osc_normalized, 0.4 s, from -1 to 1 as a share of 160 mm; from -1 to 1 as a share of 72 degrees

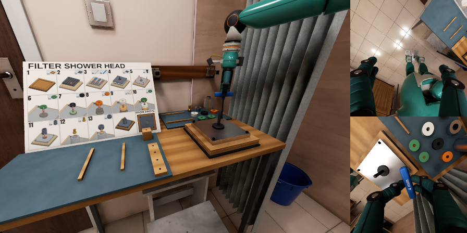R 323 -593 151, 1 2 -100, 29 -96 -1, 11, tips 0 -14 145, 12 11 146, -12 17 146. L 341 184 389, 0 -7 -100, 4 -100 7, 126, tips 0 75 145, 12 -74 147, -12 -74 147. Base. Head -52 22. Camera 165 -73 251, 58 -73 -37, -78 -62 0

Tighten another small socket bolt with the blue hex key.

[-0.003, 0.013, 0.000, -0.002, -0.006, 0.262, 1.00, 0.000, 0.000, 0.000, 0.000, 0.000, 0.000, 0.000, 0.000, 0.000, 0.000, 0.000, 0.000, 0.000, 0.000, 0.000, -1.00, 0.000, 0.000, 0.000, 0.000, 0.000, 0.000, 0.000, 0.000, 0.000, 0.000, 0.000, 0.000, 0.000, 0.000]
